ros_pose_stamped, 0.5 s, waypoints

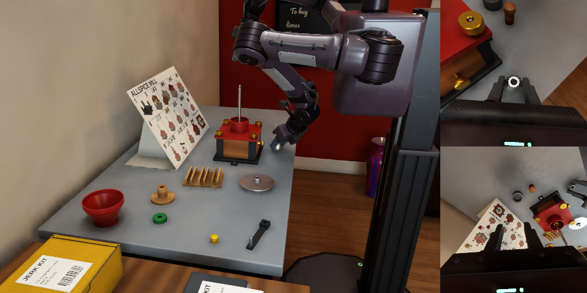R 479 -297 301, 24 20 -95, -79 60 -7, 40. L 302 -122 24, 45 -47 -76, -72 -69 0, 35. Base. Camera 252 1127 553, 19 -90 -40, -98 -21 -1
right_pose: {position: {x: 0.4793, y: -0.2967, z: 0.3013}, orientation: {x: -0.444, y: 0.882, z: 0.037, w: 0.153}}
right_gripper: {position: 0.0402}
left_pose: {position: {x: 0.3021, y: -0.1220, z: 0.0236}, orientation: {x: 0.864, y: -0.368, z: 0.316, w: 0.136}}
left_gripper: {position: 0.0345}
base: {forward: 0.0000, left: 0.0000, turn_left: 0.000}

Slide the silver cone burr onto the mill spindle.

right_pose: {position: {x: 0.4790, y: -0.2967, z: 0.3016}, orientation: {x: -0.444, y: 0.882, z: 0.036, w: 0.153}}
left_pose: {position: {x: 0.3213, y: -0.1139, z: 0.2115}, orientation: {x: 0.852, y: -0.400, z: 0.307, w: 0.144}}
left_gripper: {position: 0.0000}
base: {forward: 0.0000, left: -0.0001, turn_left: 0.000}
